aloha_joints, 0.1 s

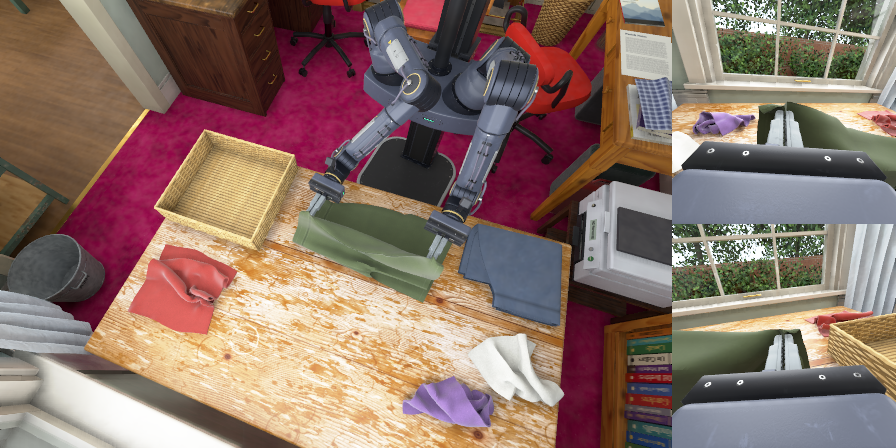R joints -44 101 -60 89 33 -56 35, 693 -107 908, 100 0 -4, 0 -100 0, 3. L joints -4 59 -27 101 -12 -69 7, 674 278 985, 100 -1 -4, -1 -100 0, 2. Torso joints 563. Base. Camera 1032 231 1837, -33 -24 -91, -51 86 -4
[-0.063, 1.029, -0.473, 1.759, -0.204, -1.213, 0.120, 0.02, -0.769, 1.767, -1.045, 1.553, 0.570, -0.969, 0.607, 0.02, 0.563, 0.000, 0.000, 0.000]

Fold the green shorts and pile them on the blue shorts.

[-0.080, 0.984, -0.477, 1.754, -0.212, -1.163, 0.125, 0.00, -0.767, 1.753, -1.052, 1.545, 0.559, -0.954, 0.605, 0.00, 0.563, 0.000, 0.000, 0.000]
